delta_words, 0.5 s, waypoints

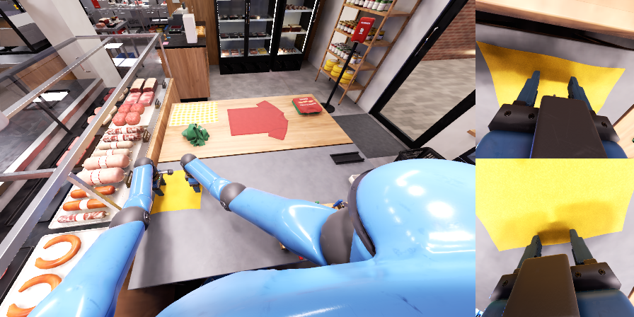R -228 800 465, 0 100 0, -10 0 100, 56. L -429 800 444, 0 100 0, -10 0 99, 56. Base. Camera 823, 0 77 64, 100 0 0

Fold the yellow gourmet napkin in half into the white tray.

R left 1 down 7 L down 8 B500500500
